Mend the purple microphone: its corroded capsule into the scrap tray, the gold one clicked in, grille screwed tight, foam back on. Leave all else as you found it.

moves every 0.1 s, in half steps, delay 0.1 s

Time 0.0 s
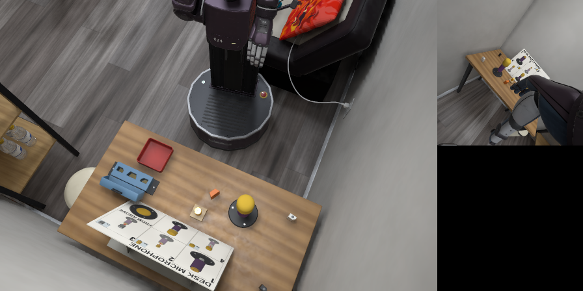C569 R539734418500600500476500403081t513490603i518589604m503590605r489590602l476588586e480688466

hold
R500498500
R500490500e500490500
R500480500e500480500
R502470500e500468500
R502462500e500460500
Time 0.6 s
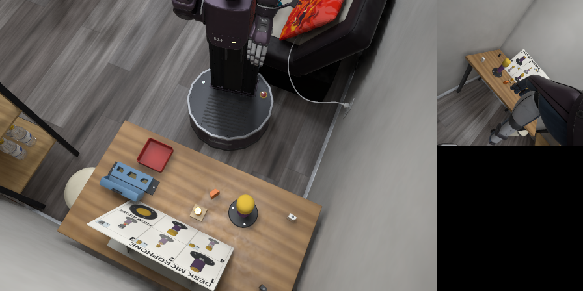C569 R539732418500600500476500403081t513490603i518589604m503590605r489590602l476588586e480686466

R502454500e500456500
R500446500e500456500
R500448500e500456500
R500450500e500454500
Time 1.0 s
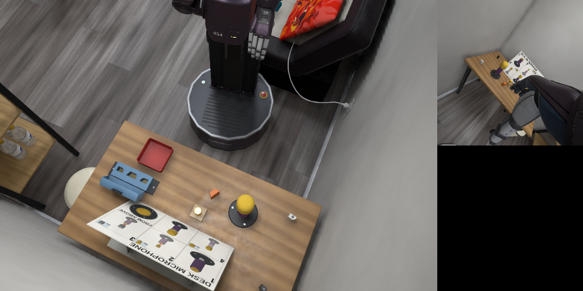C569 R539723418500600500476500403081t513490603i518589604m503590605r489590602l476588586e480678466

R502456500e500454500
R502454500e500454500
R502454500e500454500
R500454500e500454500
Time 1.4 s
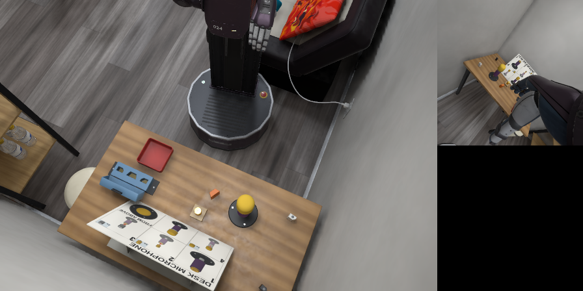C569 R539713418500600500476500403081t513490603i518589604m503590605r489590602l476588586e480669466

R500458500e500456500
R500456500e500456500
R502456498e500454500
R502456500e500454500
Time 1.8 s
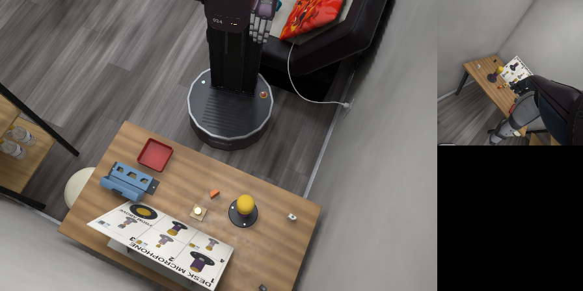C569 R539703418500600500476500403081t513490603i518589604m503590605r489590602l476588586e480660466

R502456500e500454500
R500454500e500454500
R500454500e500454500
R500454500e500456500
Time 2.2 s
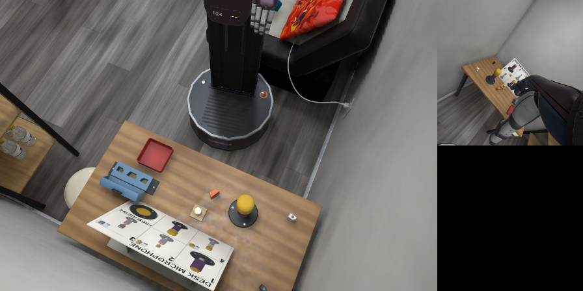C569 R539694418500600500476500403081t513490603i518589604m503590605r489590602l476588586e480650466

R502456500e500456500
R502456500e500456500
R502458500e500456500
R500456500e500456500
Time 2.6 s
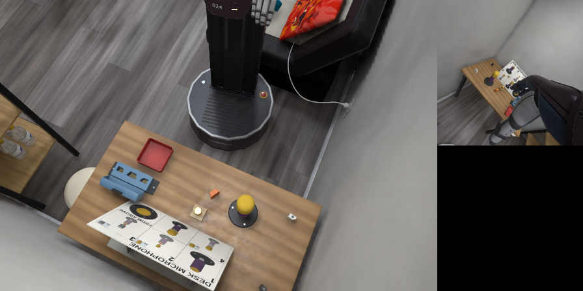C569 R539685418500600500476500403081t513490603i518589604m503590605r489590602l476588586e480641466

R500458498e500456500
R500458498e500456500
R502462500e500456500
R502468500e500456500
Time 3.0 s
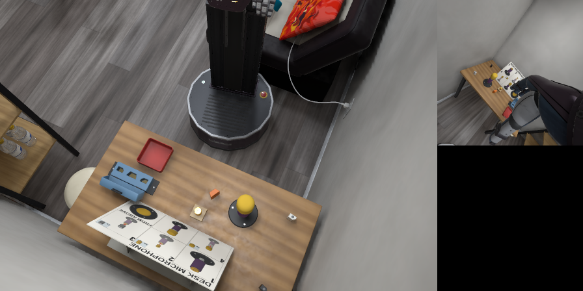C569 R539676418500600500476500403081t513490603i518589604m503590605r489590602l476588586e480632466

R500478500e500470500
Re500486500
R500496500
hold
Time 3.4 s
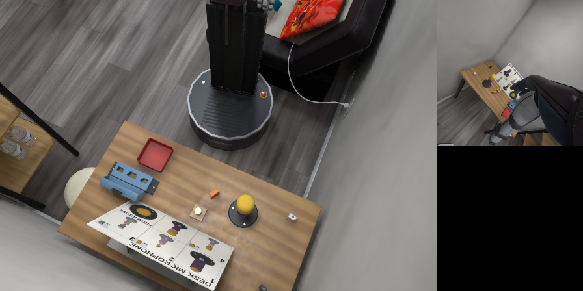C569 R539672418500600500476500403081t513490603i518589604m503590605r489590602l476588586e480626466

hold
hold
B504502501
B512507505
B522513509
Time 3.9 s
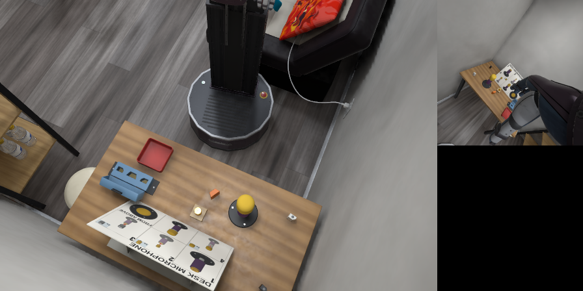C569 R539671418500600500476500403081t513490603i518589604m503590605r489590602l476588586e481626465

B533519513
B541523517
B549528520
B553531522
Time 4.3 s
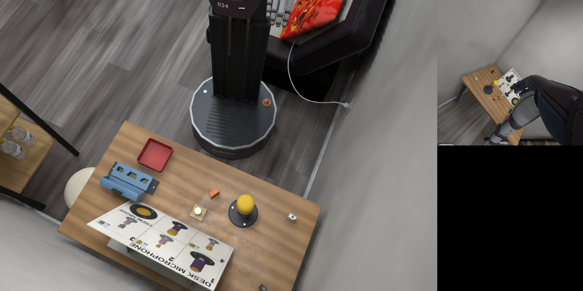C569 R548671402500600500480500402081t513490603i518589604m503590605r489590602l476588586e486626450

B556533523
B556532523
B555531522
B552530521
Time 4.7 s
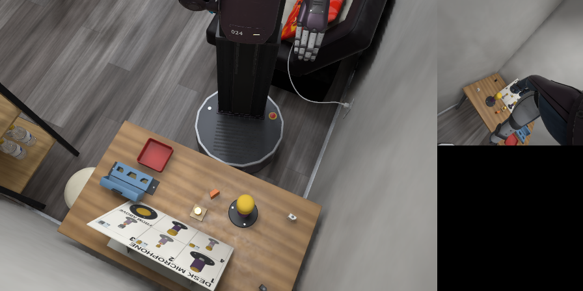C569 R562671378500600500487500401081t513490603i518589604m503590605r489590602l476588586e497626422

B547527519
B538522516
B529517512
B519511508
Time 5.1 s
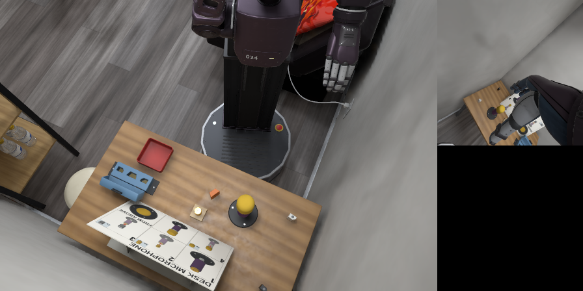C569 R575672358500600500492500400081t513490603i518589604m503590605r489590602l476588586e508626399

hold
hold
hold
hold
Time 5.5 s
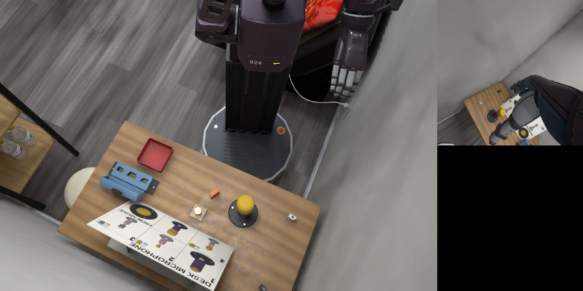C569 R577671357500600500493500400081t513490603i518589604m503590605r489590602l476588586e511626394

hold
hold
hold
hold
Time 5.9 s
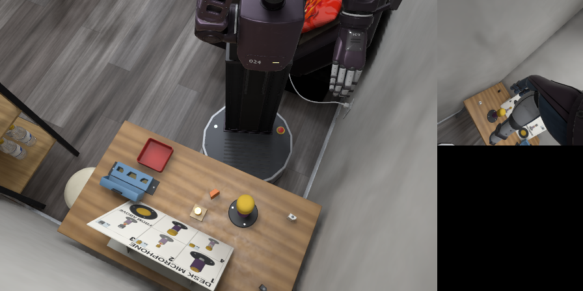C569 R577671356500600500493500400081t513490603i518589604m503590605r489590602l476588586e511626394

hold
hold
Rr500495501l500499500
Ri501500500m501500500r500472498l501485506
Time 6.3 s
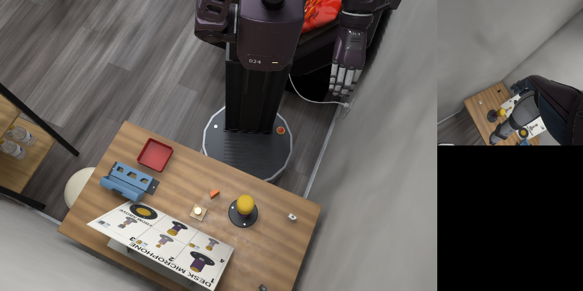C569 R577671357500600500493500400081t513490603i518589604m503590605r489590602l476588586e511626393

Ri502500500m502500500r501448478l504459500
Rr502452460l506447479
Rr501473458l504462462
Rr501493476l502484465
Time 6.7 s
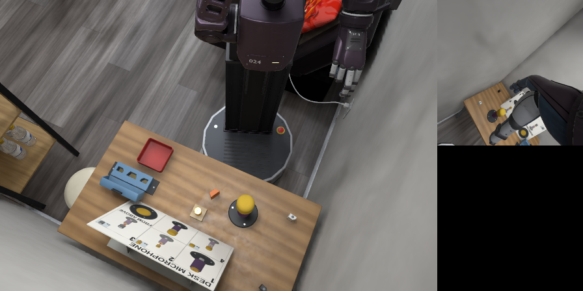C569 R577671357500600500493500400081t513490603i520589604m505590605r490536574l481539579e511626394

Rr500499490l500500483
Rr500500496l501500496
R495506495l500501498
R483520482
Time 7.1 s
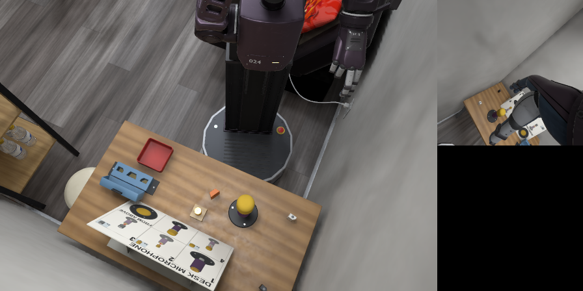C569 R577671357500600500493500400081t513489603i520589604m505590605r491534557l482533553e511626394

R465538464r500500499l500500498
R448556446
R436568435
R431574432e449514460
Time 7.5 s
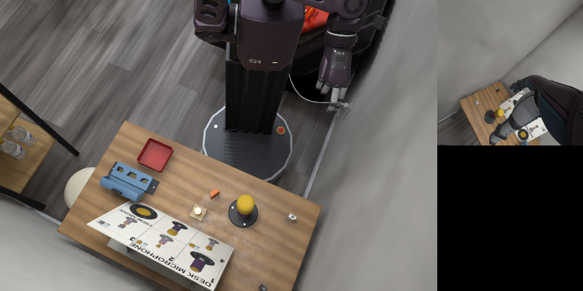C569 R569680349500600500493500400081t513489603i520589604m505590605r491534556l482533551e505627389

R429576429e451518461
R431574432e449528452
R434578435e446540439
R436584435e450544440
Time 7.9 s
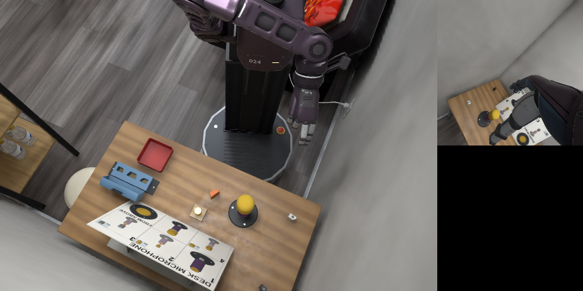C569 R554695334500600500493500400081t513489603i520589604m505590605r491534556l482533550e495631380

R440588438e454552439
R445594443e454560437
R449600450
R456606456
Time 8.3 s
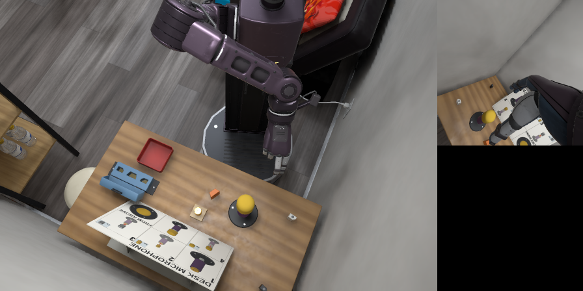C569 R542714322500600500493500400081t513489603i520589604m505590605r491534556l482533550e485642367

R461610463
R466614466
R470612469e484580450
R472614469e472602449
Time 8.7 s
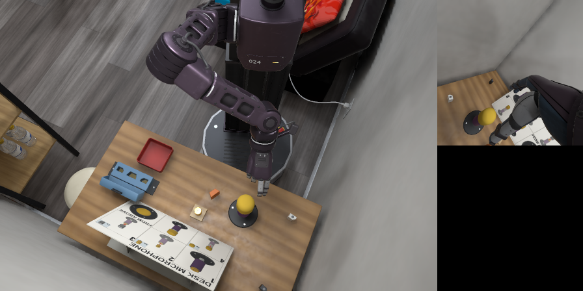C569 R534737314500600500494500400081t513489603i520589604m505590605r491534556l482533550e481655356

R471608471e462612457
R475598476e472598469
R480580481e476584480
R487558487e482566488
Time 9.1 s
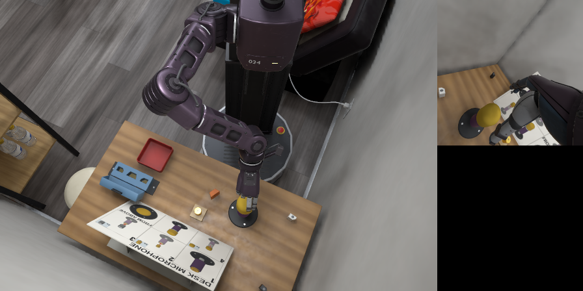C569 R528758308500600500494501400081t513489603i520589604m505590605r491534556l482533550e475675348

R492542492e489544494
R495526495e495526497
R498514498
hold
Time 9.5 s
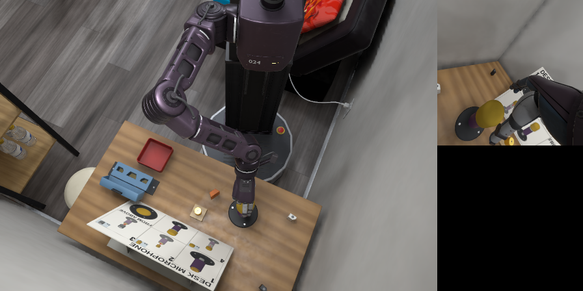C569 R526767306500600500493500400081t513489603i520589604m505590605r491534556l482533550e473685346

R502500500
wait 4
R503498503
R505498503
R505498503
hold
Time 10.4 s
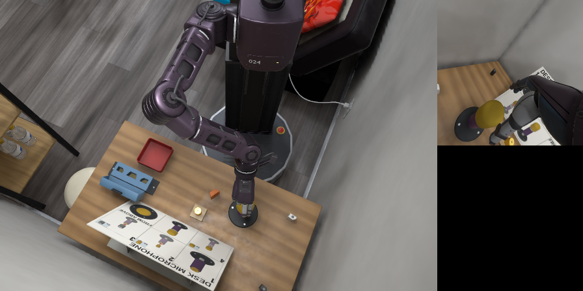C569 R526767306500600500493500400081t513489603i520589604m505590605r491534556l482533550e473686346

hold
E499501
E483514
E455537
E421564
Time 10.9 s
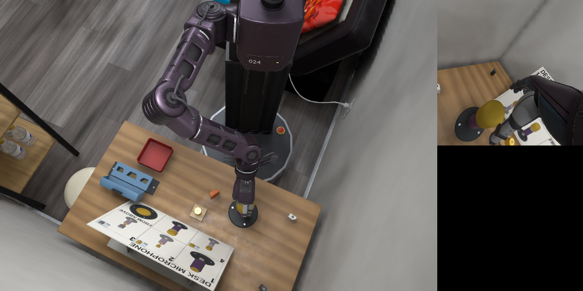C569 R526767306500600500493500400081t513489603i520589604m505590605r491534556l482533550e473686346

E398584
E393588
E409575
E442548
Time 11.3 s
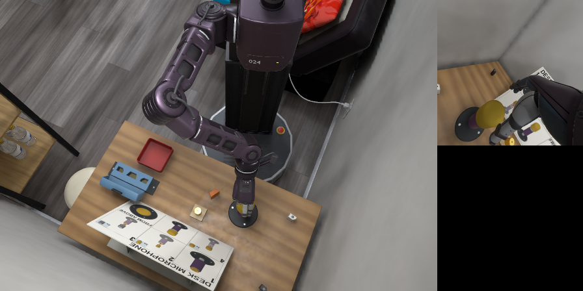C569 R526767306500600500493500400081t513489603i520589604m505590605r491534556l482533550e473686346

hold
hold
hold
hold
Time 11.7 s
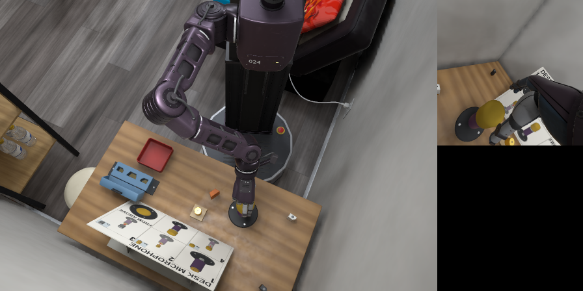C569 R526767306500600500493500400081t513489603i520589604m505590605r491534556l482533550e473686346

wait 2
R503516501t500505501i500494501m500495500
R503534501i500493501
R501548502m500495500
R501548502t500502501i500499500m500499500
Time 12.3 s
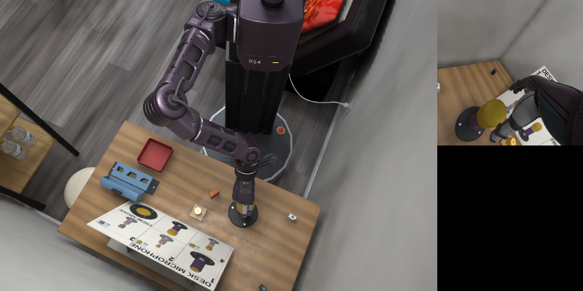C569 R526770306500600500493500400079t513493604i520584605m505586605r491534556l482533550e473688345

R501548502t500513502i500495501m500495500r500500499l500500499
R503542501t500503500i500499500m500497500
R503532501t500512501i500494501m500494500
R503520501t501523499i499488501m500488500r500500498l501500498
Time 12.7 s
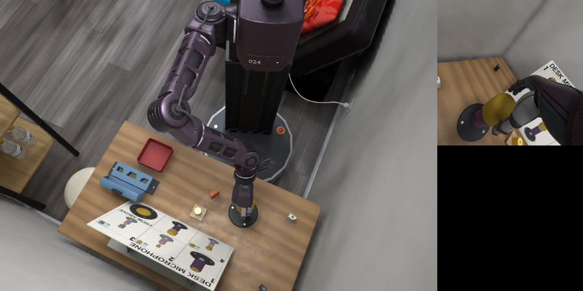C569 R526780306500600500493500400066t513502606i520580606m505582605r491534555l482533550e474696344

R503510501t500496499i500502500m500501500r500500501l501500500e497514499
Rr500500501e496510501
Rt500486498i501508499m500507500
Rt500493499i500503499l500500501
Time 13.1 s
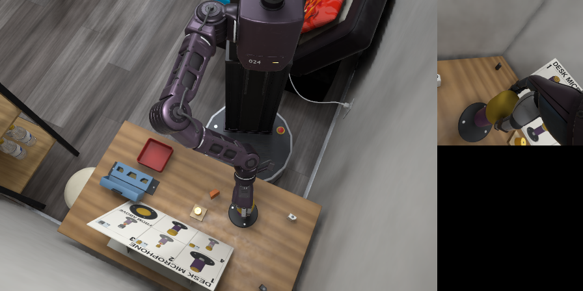C569 R526783306500600500493500400063t513503605i519579606m505579605r491533555l482533549e474699344

Rm500501500
Rt500513500i500489500m500488500
Rt500513500i500488500m500488500
Rt500512500i500489500m500489500
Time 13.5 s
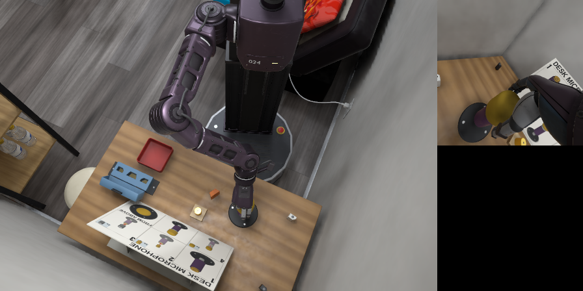C569 R526783306500600500493500400069t513498605i520580606m505580606r491534556l482533550e474699344

Rt500501500i500501500m500499500
Rt500507500i500498500m500497499r500500499l500500499
Rt500515499i499495500m500493499r500500497l500500498
Rt501519498i499492499m500491498l501500498
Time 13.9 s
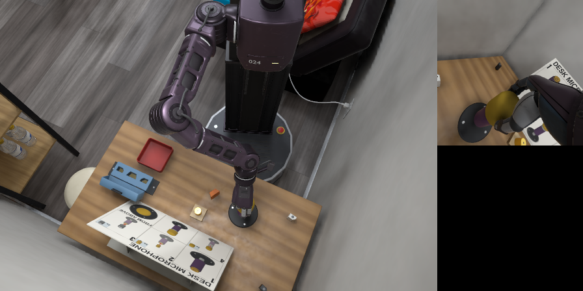C569 R526783306500600500493500400054t513506605i520573606m505573606r491534555l482533550e474699344

Rl501500498
Rt501520497i500489499m500488498r500500498l501501498
Rr500500498
R501494504m500488498r500500498l500500498
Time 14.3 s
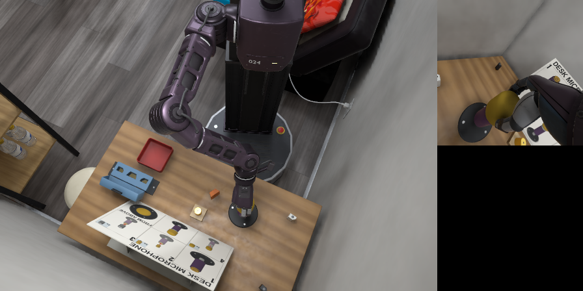C569 R526783306500600500493500400051t513508605i520572605m505572605r492533553l482533548e474699344

R501488504
R503478501r500500498l500500498
R503466501
R503450503
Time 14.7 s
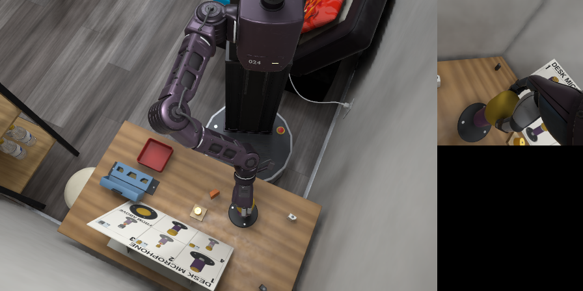C569 R526781306500600500493500400051t513508604i521571605m505572605r492533550l482533546e474697344

R501434504r500501498l500501498
R493430505
R478440509
R450460515501502502500
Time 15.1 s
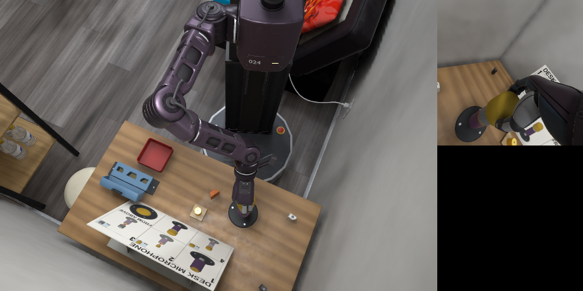C569 R525769306500600500493500400051t513508604i521571605m505572605r492534548l482534543e471689346

R420482525501506502500e424490541
R394496531500514500500r500501499l500501500e402512556
R383500535500522500500
R377500537500532500500
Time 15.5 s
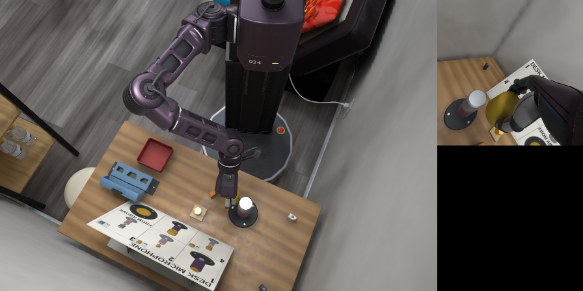C569 R510764310500600500489500401051t513508604i521571605m505572605r492535548l482535543e457686354

R383502535501540502500
R386516534501546502500
R394540531501548502500e454526548
R408570528501550502500e475540525
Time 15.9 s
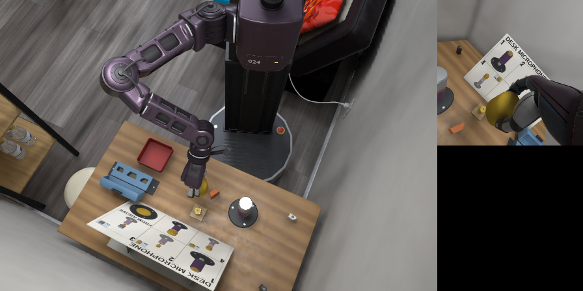C569 R486765317500600500464500407051t513508604i521571605m505572605r492535547l482535543e441689367

R431594521501548502500e496552500
R454612514500544500500
R471622509500538500500
R484618504501528502500
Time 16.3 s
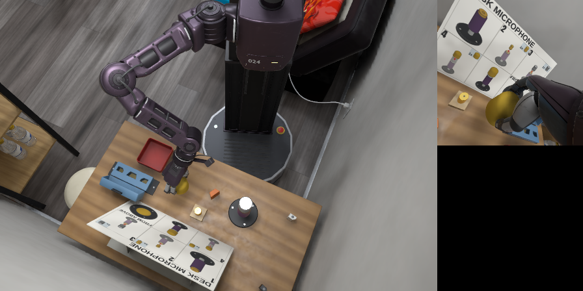C569 R470783322500600500435500424051t513508604i521571605m505572605r492535547l482535543e439699369

R493612505501516502500
R499596503498508501500
R501578504e527550487
R503556501e522532489
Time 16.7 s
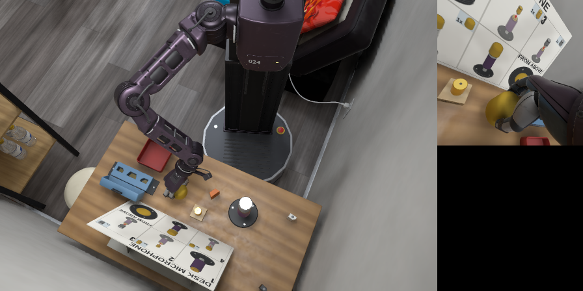C569 R467806322500600501425500434051t513508604i521571605m505572605r492535547l482535543e445714364

R503536501
R501524502
R503516501
R503510501
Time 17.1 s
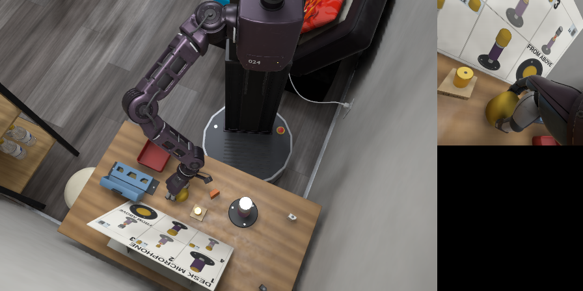C569 R467815322500600500424500434051t513508604i521571605m505572605r492535547l482535543e449720362

hold
Rt502520497i498491499r500501500
hold
hold
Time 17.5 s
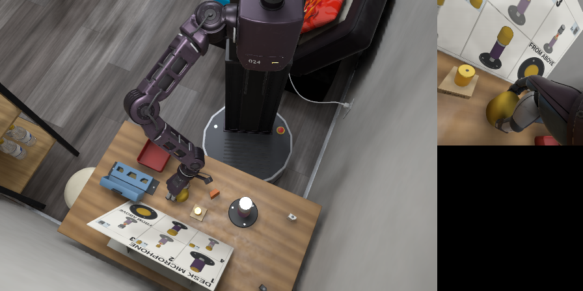C569 R468816322500600500425500434051t513508604i521571605m505572605r492535547l482535543e450721362

Rt500511499i499495500m500494499
Rt499500500i501500500m501500500r500499500
Rt500498500i501502500m500502500
Rt500496500i500504500m500504500
Rt500492500i500509500m500509500r500500501l500500501
Ri499507500m500507500r500498503l501497503
